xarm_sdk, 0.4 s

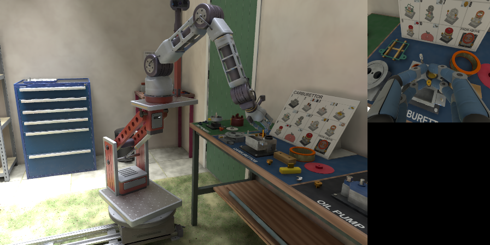R 784 222 133, 2 73 -68, 100 -2 1, 0, tips 18 -9 145, 18 7 144, -18 12 146, -18 -12 146. Base. Camera 1515 -885 473, -75 62 -25, 63 77 1
arm.set_servo_cartesian([784.2, 221.7, 132.8, 179.6, -46.9, 89.0])
arm.set_gripper_position(0)
arm.move_thumb(18.4, -8.9, 144.6)
arm.move_index(18.4, 6.7, 144.1)
arm.move_middle(-18.4, 12.1, 146.2)
arm.move_ring(-18.4, -12.4, 146.1)
base.move(0.0, 0.0, 0.0)

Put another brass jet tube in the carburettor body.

arm.set_servo_cartesian([784.4, 221.8, 130.3, 179.7, -46.9, 88.9])
arm.move_thumb(18.4, -4.3, 142.9)
arm.move_index(18.4, 0.4, 141.8)
arm.move_middle(-18.4, -0.7, 141.4)
arm.move_ring(-18.4, 0.4, 141.3)
base.move(-0.1, -0.2, 0.0)
